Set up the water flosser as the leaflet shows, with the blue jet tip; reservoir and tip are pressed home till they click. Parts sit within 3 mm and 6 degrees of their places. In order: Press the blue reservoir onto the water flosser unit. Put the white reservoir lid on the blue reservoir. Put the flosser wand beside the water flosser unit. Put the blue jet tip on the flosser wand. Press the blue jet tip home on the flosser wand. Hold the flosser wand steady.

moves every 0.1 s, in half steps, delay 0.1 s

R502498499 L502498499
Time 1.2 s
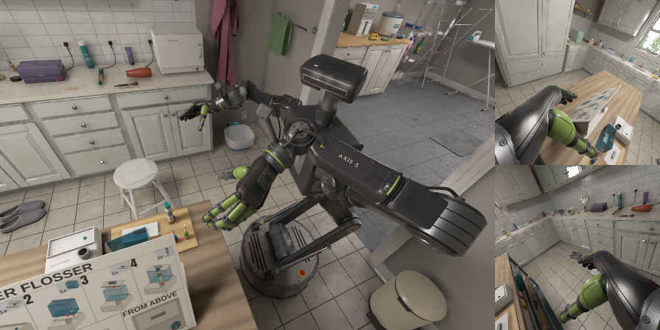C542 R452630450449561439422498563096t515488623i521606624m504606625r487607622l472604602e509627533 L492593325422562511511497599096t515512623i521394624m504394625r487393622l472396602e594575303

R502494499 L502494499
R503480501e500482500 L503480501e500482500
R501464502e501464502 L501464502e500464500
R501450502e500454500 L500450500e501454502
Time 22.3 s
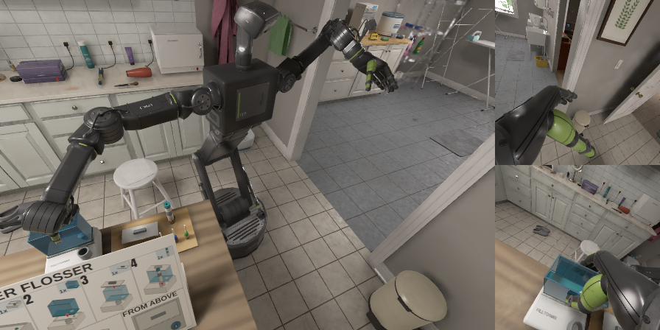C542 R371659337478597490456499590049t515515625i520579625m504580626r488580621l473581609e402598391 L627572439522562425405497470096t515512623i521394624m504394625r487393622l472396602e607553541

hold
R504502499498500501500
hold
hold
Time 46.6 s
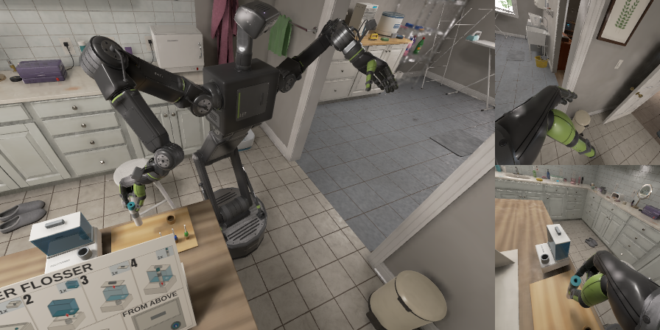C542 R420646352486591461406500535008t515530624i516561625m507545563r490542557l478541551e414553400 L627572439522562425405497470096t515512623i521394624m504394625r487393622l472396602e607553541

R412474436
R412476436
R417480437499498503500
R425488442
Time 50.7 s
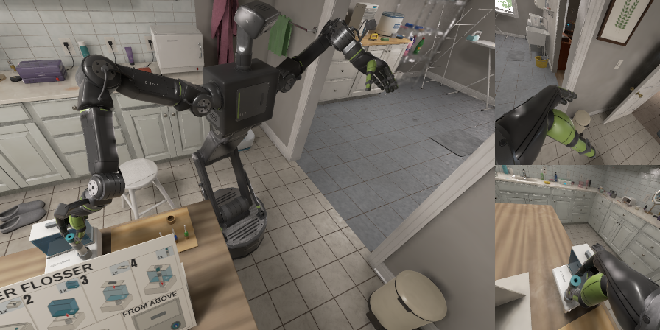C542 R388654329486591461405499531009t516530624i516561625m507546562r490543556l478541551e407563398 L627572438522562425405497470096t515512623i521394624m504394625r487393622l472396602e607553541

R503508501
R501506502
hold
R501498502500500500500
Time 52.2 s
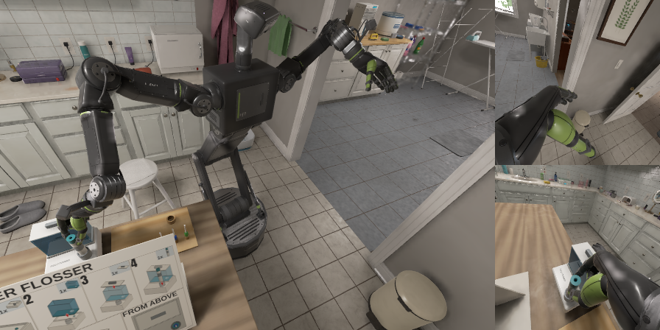C542 R388655329486591461405499532012t516527624i516563625m507546562r490543556l478541551e407564397 L627572438522562425405497470096t515512623i521394624m504394625r487393622l472396602e607553541

Rt500498500i500504500m500499502r500499501l500499501
Ri499503500m500499505r500498504
Rt499500500m500499506r500499503l501498505
R504486507m500500506r500499506l501499504
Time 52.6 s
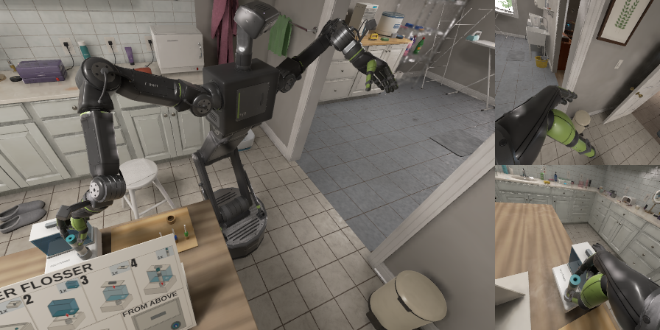C542 R388655329486591461405499532016t516525624i516568625m507545565r490542557l478541552e407564397 L627572438522562425405497470096t515512623i521394624m504394625r487393622l472396602e607553541

R507470515m500500503
R509458520m500500502r500500503l500500502
R512454524500498500500m500500502r500500502
R528462527500494500500r500500502l500500502
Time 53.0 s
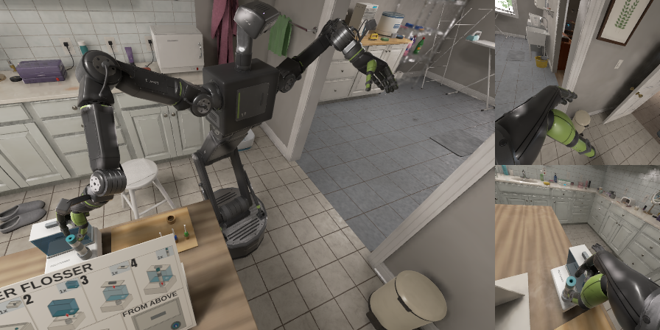C542 R389650331486591461405499532017t515525624i515569625m507544570r490541563l479539556e408560400 L627572438522562425405497470096t515512623i521394624m504394625r487393622l472396602e607553541

R547476529502486499500m500500502
R567494533504478501500m499500502r500500502l500500502
R582508534504470501500r500499501
R591518534504466499500m500500502
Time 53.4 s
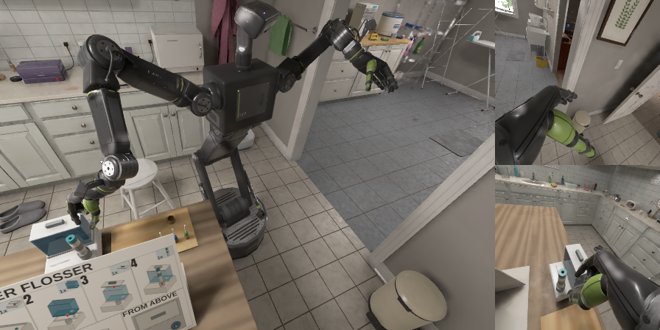C542 R398645338490591461402498522017t515525624i515569625m506544573r490541565l478539559e410553405 L627572439522562425405497470096t515512623i521394624m504394625r487393622l472396602e607553541

R593522533504466499500
R590524532506466498500
R590526532506466500500
R592528531506464500500
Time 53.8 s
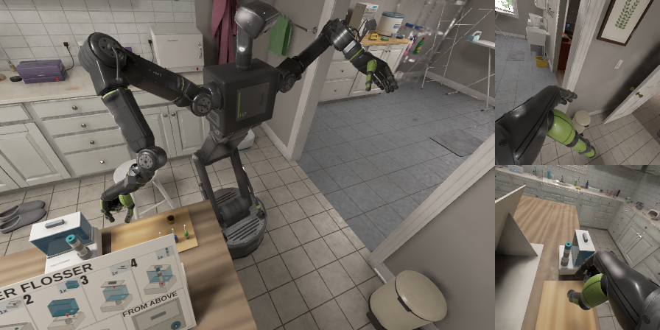C542 R421651345501593463400498493017t515525624i515569625m506544574r490540566l478539559e411553403 L627572439522562425405497470096t515512623i521394624m504394625r487393622l472396602e607553541

R591528529504464499500
R587530529504466499500
R582536526504468499500
R565538519504476499500
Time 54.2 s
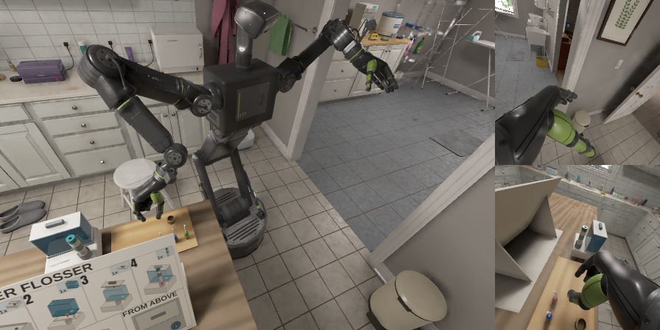C542 R438656351509594467404499471017t515525624i515569625m507544574r490540566l478539559e411559397 L627572439522562425405497470096t515512623i521394624m504394625r487393622l472396602e607553541

R544538511502486499500
R525528505502492499500
hold
R501500502499500498500
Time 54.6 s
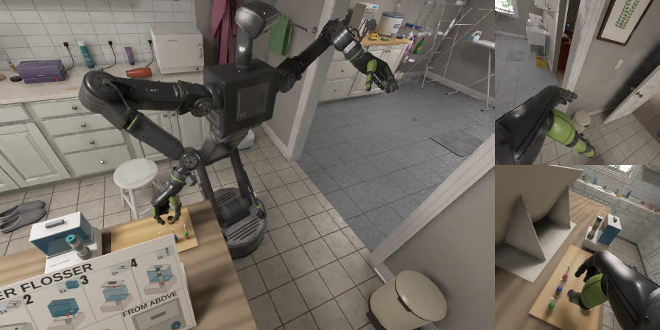C542 R449665354513595471409500458017t515525624i515569625m507544574r490540566l478539559e409572390 L627572438522562425405497470096t515512623i521394624m504394625r487393622l472396602e607553541

hold
Ri500499500
R502508499t500502500i500498500
R503522495t501507499i501493499m500500498r500500499l501500499
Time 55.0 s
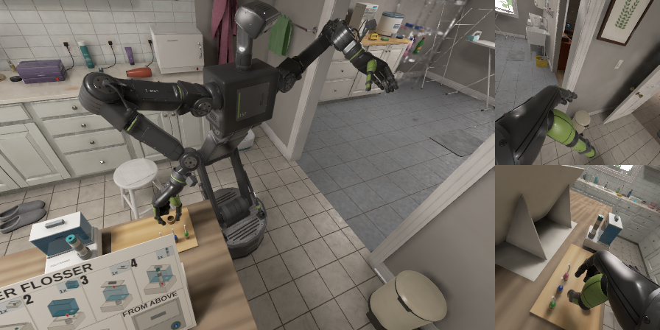C542 R449665354514595470409500459017t515525624i515569625m507544574r490540566l478539559e409572390 L627572439522562425405497470096t515512623i521394624m504394625r487393622l472396602e607553541

R505538488497500499500t500502500i500498500m499500500r499500500l501500500e491554486
R507550483t500506499i500493499m500500499r500500499l500500499e489574485
R508550485497500499500t499500500i500499500m500500501r500500501l500500501e478590497
R506542487t501506499i501494499m500500499r500500499l500500499e465604515
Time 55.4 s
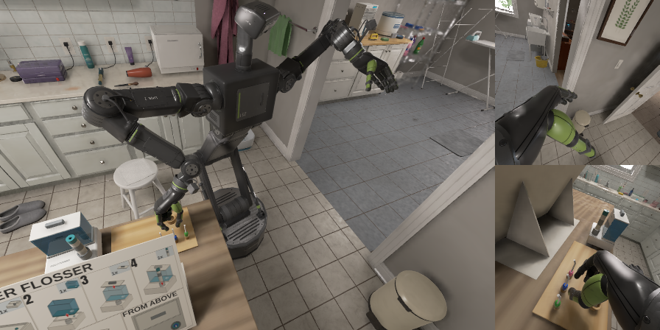C542 R450674351514594470409500459008t515530624i515563625m506544573r490540565l479539559e406588388 L627572439522562425405497470096t515512623i521394624m504394625r487393622l472396602e607553541

R503532491t500498501i500503501m500500501r500500501l500500501e466606530
R502524493t500497501e474592531
R503516495i499504501e486564523
R502506499
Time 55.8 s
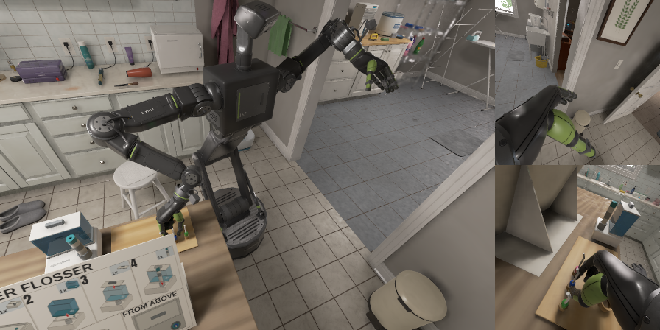C542 R451681349515594470409501459010t515529624i516564626m506544574r490540566l478539560e401607393 L627572439522562425405497470096t515512623i521394624m504394625r487393622l472396602e607553541

hold
hold
Rt500502500i500498500
Rt500505500i500494500
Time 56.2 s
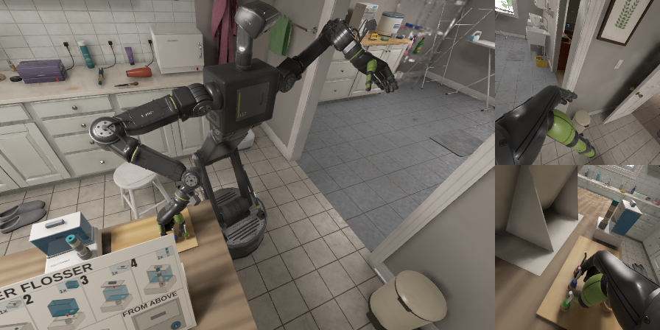C542 R451681349515594469409501458011t515528624i515565626m506544574r490540566l478539560e401608394 L627572439522562425405497470096t515512623i521394624m504394625r487393622l472396602e607553541

R500498500t500505500
Rt500505500i501494500
Rt500504500i501494500
Rt500501500i500497500
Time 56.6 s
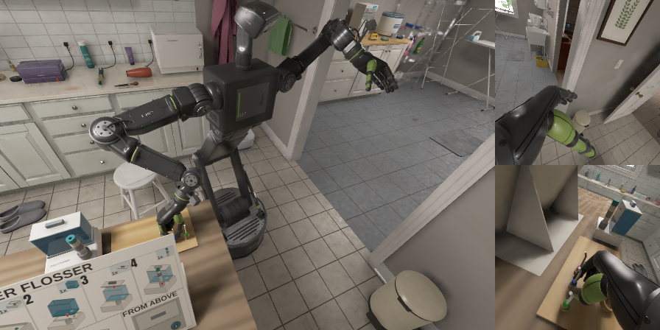C542 R451681349515594469409501458003t515533625i516559626m506544574r490540566l478539560e401608394 L627572439522562425405497470096t515512623i521394624m504394625r487393622l472396602e607553541

Rt500506498i501492497m500500499r500500499l501500499
Rt501513496i502487495m500500497r500500497l501500497
Rt502516494i503485493
R500488500m500500497r500500497l501500497
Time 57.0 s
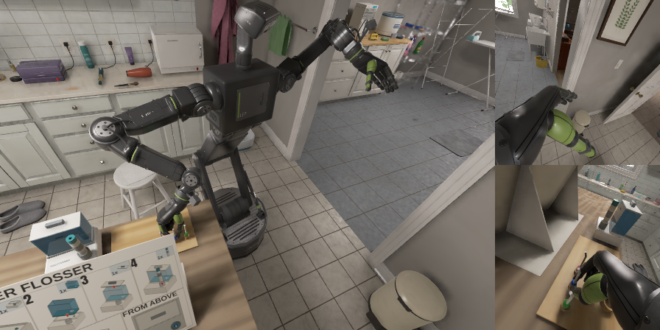C542 R451681349515594469409501458001t515534624i516557626m506544572r490540564l479539558e401608393 L627572439522562425405497470096t515512623i521394624m504394625r487393622l472396602e607553541

R501472502t502517494i503484494m500500497r500500497
R503456503m500500497r500500497l500500498
R501446502t502516495m500500497r500500497l500500498
R492430496500498500500
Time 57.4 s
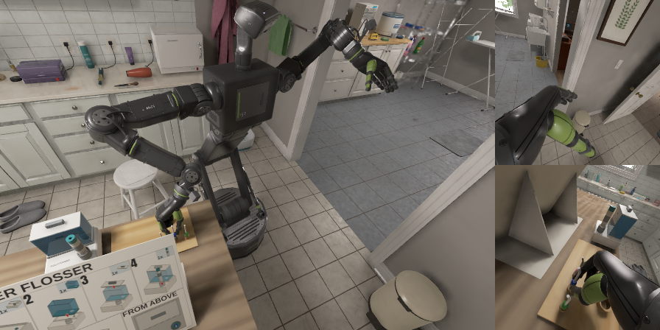C542 R451673349515594469409500458000t515535624i517557626m506544568r490540560l479539555e406589388 L627572438522562425405497470096t515512623i521394624m504394625r487393622l472396602e607553541

R477414495m500500497r500501497l500501498
R457408491
R439414486m500500497l500501498
R424426480503498501500
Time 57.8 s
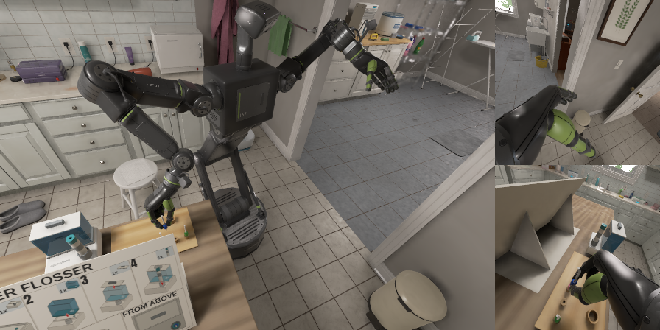C542 R445657347515594469409501458000t515535624i517557626m507544565r490540558l479540553e410565393 L627572438522562425405497470096t515512623i521394624m504394625r487393622l472396602e607553541

R412436476m500501498r500501499l500501499
R407448471e508442569
R402460471498498501500e506460553
R400468469t503516495r499501499e489486545
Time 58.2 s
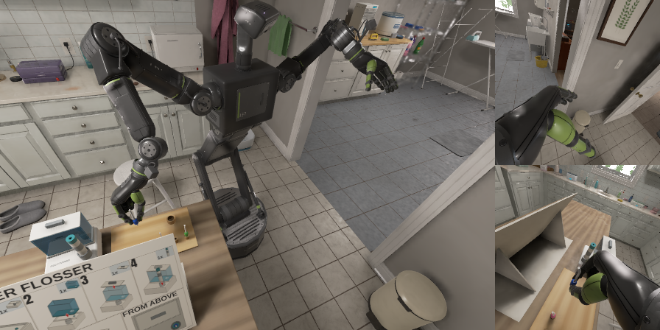C542 R423644340516594469410501457001t515535624i517557626m507545563r490541557l478541551e411546413 L627572439522562425405497470096t515512623i521394624m504394625r487393622l472396602e607553541

R400470469e479502538
R400474469501498502500
R400476469
R407484471
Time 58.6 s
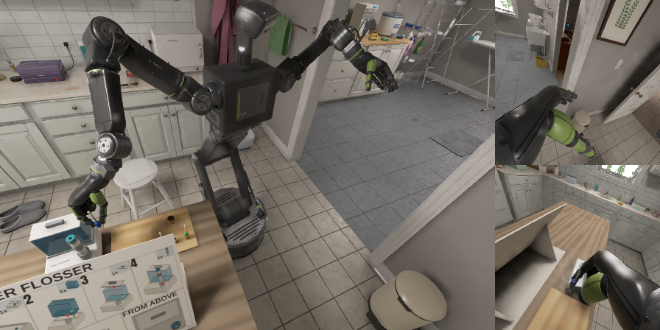C542 R404639334516594470411501455001t516535624i517557626m507545563r490542556l478541551e409546418 L627572439522562425405497470096t515512623i521394624m504394625r487393622l472396602e607553541

R418492474
R439506482
R465518490
R486520496
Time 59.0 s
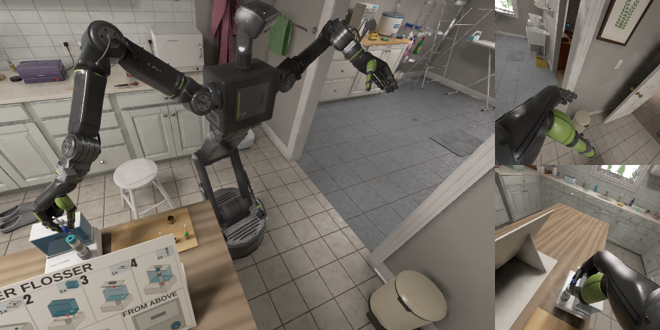C542 R388640329516594470411501455001t516535624i517557626m507545563r490542556l478541551e408548416 L627572439522562425405497470096t515512623i521394624m504394625r487393622l472396602e607553541

hold
hold
hold
hold
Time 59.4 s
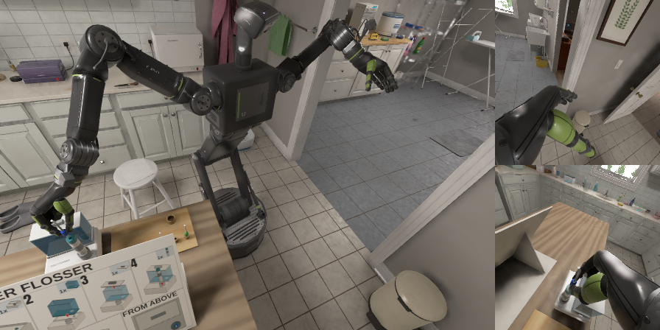C542 R387642329516594470411500455001t516535624i517557626m507545563r490542556l478541551e407550415 L627572439522562425405497470096t515512623i521394624m504394625r487393622l472396602e607553541

R501498502
R501506504498498501500
R500514506
R501518504498500501500
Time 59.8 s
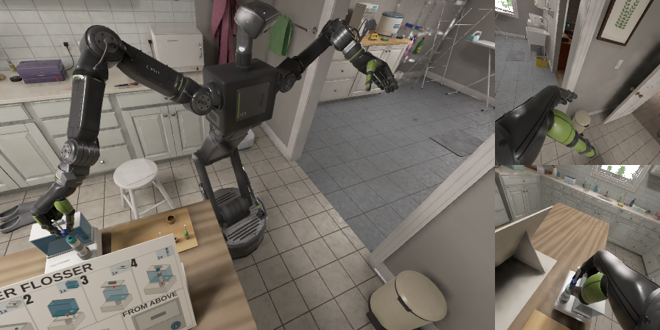C542 R387643329515594469411500455001t516535624i517557626m507545563r490542556l478541551e406550415 L627572439522562425405497470096t515512623i521394624m504394625r487393622l472396602e607553541

R501516502
R503508501t504516495r500501500
hold
R503500501
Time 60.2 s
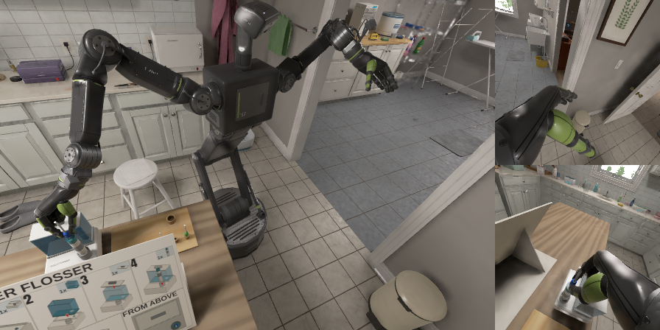C542 R387646329515594468411499455001t517535624i517557626m507545563r490543556l478541551e404553415 L627572439522562425405497470096t515512623i521394624m504394625r487393622l472396602e607553541

hold
Rt502519493i502481492
R502504499t502526488i504473487
R502508499t503527488
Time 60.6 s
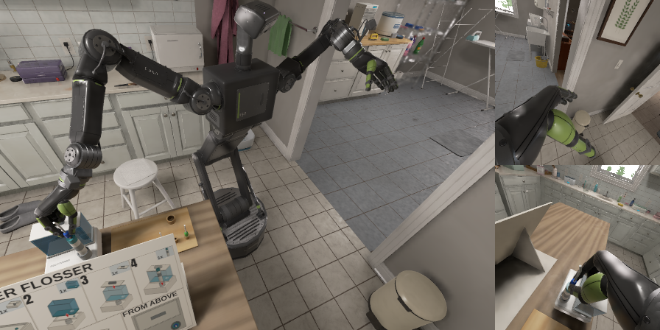C542 R387646329515594468411499455001t518535624i516557626m507545563r490543556l478541551e404553415 L627572439522562425405497470096t515512623i521394624m504394625r487393622l472396602e607553541

R501510502t502527488i506472486
R501512502
R502512499
R502514499
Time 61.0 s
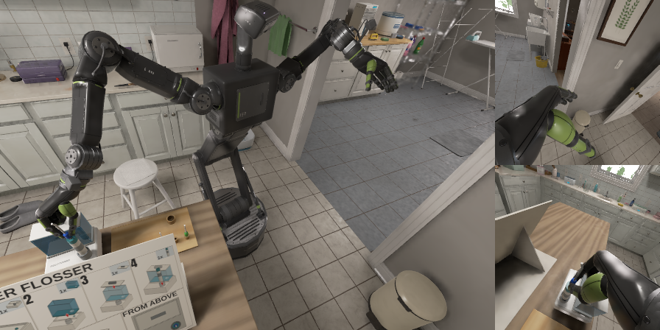C542 R387647329515594468411499455000t519537624i516557626m507545563r490543556l478541551e403554415 L627572439522562425405497470096t515512623i521394624m504394625r487393622l472396602e607553541

R502518499
R502522499t500526489
R504524499
R504526499t498525489i506471486
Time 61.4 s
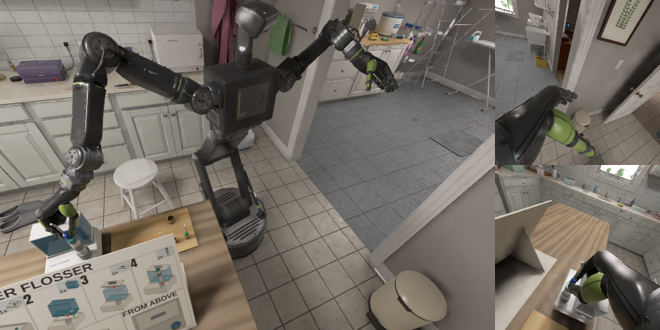C542 R387647329515593467411498455000t520537624i516557626m507545563r490543556l478541551e403555415 L627572439522562424405497470096t515512623i521394624m504394625r487393622l472396602e607553541

R504526499t499526488
hold
hold
R504526499503500503500
